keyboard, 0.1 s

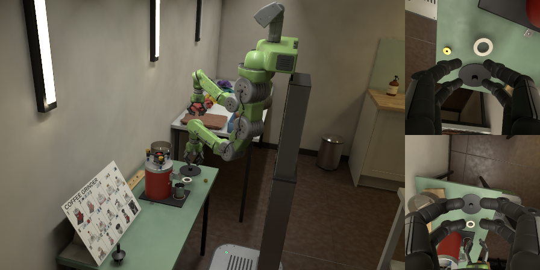R 13 761 2068, 0 100 0, 100 0 -5, 20, tips 19 -18 131, 18 18 130, -18 18 130, -18 -18 130. L 7 935 1756, 0 97 23, -100 1 -2, 33, tips 18 24 146, 18 -25 146, -18 -24 146, -18 24 146. Base. Camera 1811, 3 40 92, 100 -7 0

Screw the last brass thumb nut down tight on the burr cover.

R> x1 L> d12 f17 w8 q9
